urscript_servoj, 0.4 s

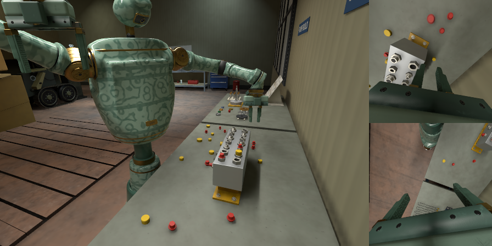R joints 142 59 -114 102 -110 131 -162, 382 -332 1383, 0 0 -100, 42 91 0, 110. L joints 20 78 -27 102 109 -89 -1, 386 458 1067, 12 -13 -98, 70 72 -1, 28. Torso joints 492. Base. Camera 901 -367 1395, -76 56 -34, 60 80 -4
servoj([2.4816, 1.0312, -1.9938, 1.7855, -1.9134, 2.2926, -2.8196]) # right
rq_move(0) # right
servoj([0.3495, 1.3679, -0.4773, 1.7879, 1.8990, -1.5599, -0.0224]) # left
rq_move(191) # left
set_torso([0.492])
set_base([0.000, 0.000, 0.0000])

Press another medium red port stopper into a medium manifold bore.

servoj([0.2305, 1.3314, -0.5154, 1.5822, 1.7874, -1.4243, -0.2433]) # left
set_base([0.000, 0.000, 0.0002])
